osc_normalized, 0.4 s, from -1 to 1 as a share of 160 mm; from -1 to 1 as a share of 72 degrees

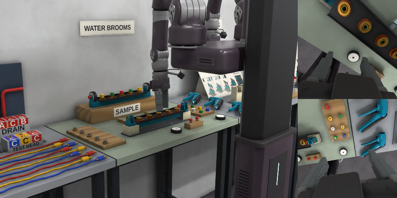R 376 -357 1076, 0 0 -100, 0 -100 0, 94. L 311 46 916, -10 1 -99, 44 -89 -5, 65. Base. Camera -739 1107 1298, 71 -66 -23, -68 -73 0

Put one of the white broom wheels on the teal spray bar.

[0.000, 0.001, 0.000, 0.000, 0.000, 0.000, -1.00, -0.134, -0.118, -0.101, -0.203, 0.119, 0.332, -0.37, 0.000, 0.000, 0.000]
